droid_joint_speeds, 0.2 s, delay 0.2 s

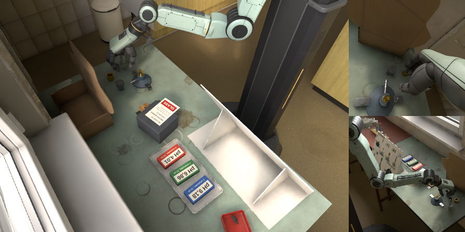R joints 34 6 96 12 -65 -17, 563 -252 88, 3 0 -100, 95 -30 3, 37, tips 20 28 149, 31 85 150, 8 85 150, -14 49 79. Torso joints 732. Camera 782 594 855, -29 -52 -80, -87 49 0

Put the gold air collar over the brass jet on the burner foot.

[-0.09, 0.29, -0.50, -0.29, 0.20, 0.42, 0.67, 0.000, 0.000, 0.000, 0.000, 0.000, 0.000, 0.000, 0.000, 0.000, 0.000, 0.000, 0.000, 0.000]
